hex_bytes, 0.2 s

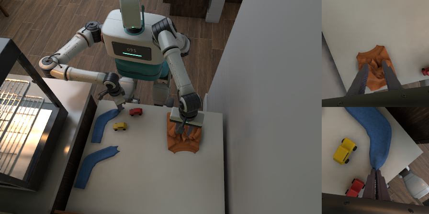R -218 1065 600, 1 100 -1, -50 1 87, 3. L 114 897 383, 0 100 0, -97 0 24, 40. Base. Camera 1829, 1 87 50, 100 -1 0

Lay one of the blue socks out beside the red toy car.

87E7DC6AA8437FC817FF8800800800800800800B05800800800
